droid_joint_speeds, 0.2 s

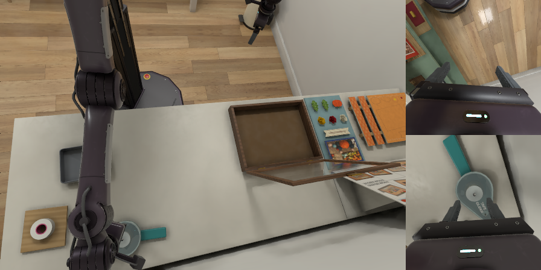R joints 12 29 66 55 -6 -86 114, 268 -721 74, 0 0 -100, 6 -100 0, 62. L joints 6 1 10 84 -5 -90 -5, 481 286 48, 0 0 -100, 0 100 0, 110. Torso joints 871. Base. Camera 365 -578 777, 6 35 -94, 94 31 17

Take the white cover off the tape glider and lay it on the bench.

[0.12, 0.07, -0.10, -0.16, 0.22, 0.06, 0.22, 0.44, 0.00, 0.00, 0.00, 0.00, 0.00, 0.00, 0.00, 0.00, 0.000, 0.000, 0.000, 0.00]
